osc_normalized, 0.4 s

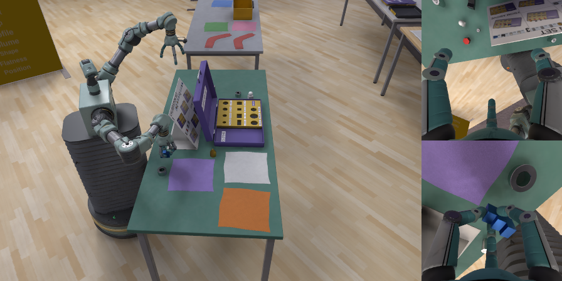R 355 -339 81, 0 1 -100, -96 28 0, 23, tips 0 -19 145, 17 9 146, -18 9 146. L 526 177 411, 0 0 -100, 0 -100 0, 142, tips 0 82 147, 71 -41 147, -71 -41 147. Base. Camera 280 -1727 1354, 18 73 -66, 96 -27 -4

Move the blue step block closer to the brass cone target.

[0.232, -0.172, -0.003, -0.007, 0.003, -0.376, 0.88, 0.000, 0.000, 0.000, 0.000, 0.000, 0.000, 0.000, 0.000, 0.000, 0.002, -0.002, -0.001, 0.000, 0.000, 0.000, -1.00, 0.000, 0.000, 0.000, 0.000, 0.000, 0.000, 0.000, 0.000, 0.000, 0.000, 0.000, 0.000]
